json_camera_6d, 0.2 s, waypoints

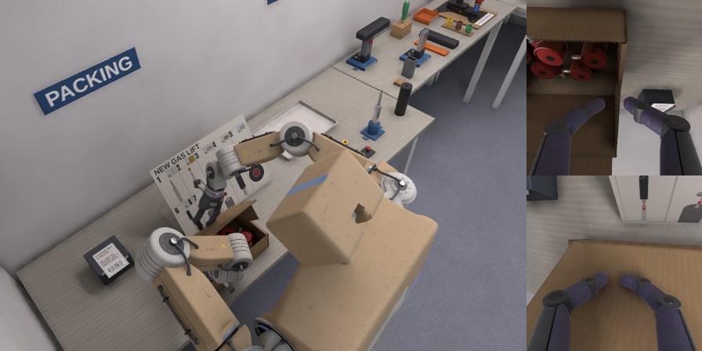R -195 163 1374, -28 76 59, 68 -28 68, 15, tips 0 -16 146, 0 15 146. L -189 276 1254, -43 16 89, -68 59 -43, 22, tips 0 20 146, 0 -19 147. Base. Camera 1276, -4 -67 -74
{"right": {"position": [-0.195, 0.163, 1.374], "rotation": [-0.678, -0.590, 0.438, 0.680, -0.278, 0.678], "gripper": 0.015, "thumb": [0.000, -0.016, 0.146], "index": [0.000, 0.015, 0.146]}, "left": {"position": [-0.189, 0.276, 1.254], "rotation": [0.599, 0.788, 0.143, -0.677, 0.594, -0.435], "gripper": 0.022, "thumb": [0.000, 0.020, 0.146], "index": [0.000, -0.019, 0.147]}, "base": [0.000, 0.000, 0.000]}

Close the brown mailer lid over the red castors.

{"right": {"position": [-0.194, 0.164, 1.375], "rotation": [-0.678, -0.589, 0.439, 0.681, -0.278, 0.678], "gripper": 0.018, "thumb": [0.000, -0.017, 0.146], "index": [0.000, 0.018, 0.147]}, "left": {"position": [-0.189, 0.286, 1.241], "rotation": [0.600, 0.787, 0.142, -0.676, 0.594, -0.437], "gripper": 0.022, "thumb": [0.000, 0.020, 0.146], "index": [0.000, -0.019, 0.147]}, "base": [0.000, 0.000, 0.000]}
